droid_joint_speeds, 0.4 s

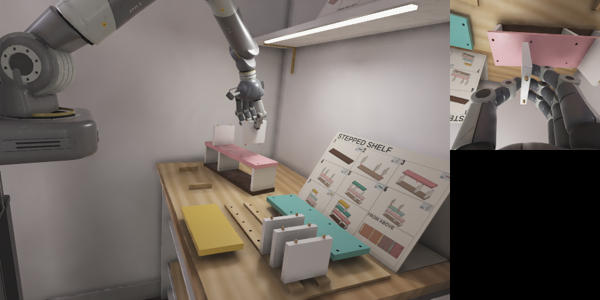R joints 19 45 47 88 -59 54 -66, 736 147 268, 30 7 -95, -6 100 5, 8, tips 0 -17 175, 30 14 178, 0 14 178, -30 14 178. Torso joints 860. Base. Camera 122 -715 419, 48 84 -25, 88 -48 6

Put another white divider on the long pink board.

[-0.12, 0.08, -0.09, 0.02, -0.06, -0.12, 0.17, 1.00, 0.000, 0.000, 0.000, 0.000, 0.000, 0.000, 0.000, 0.000, 0.000, 0.000, 0.000, 0.000, 0.000, 0.000, 0.000, 0.000]
